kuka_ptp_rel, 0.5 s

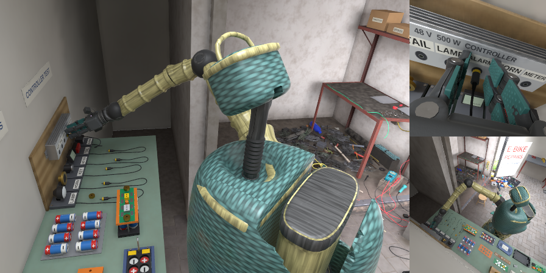R joints 121 21 32 84 78 -18 46, 997 -22 203, 60 70 -40, 76 -65 -1, 32. Torso joints 593. Base. Camera -211 543 896, 52 -69 -50, -78 -62 4

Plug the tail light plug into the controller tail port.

PTP_REL {A1 2.21, A2 2.87, A3 -0.48, A4 3.62, A5 -0.36, A6 0.31, A7 -1.09}
GRIP(31.8)
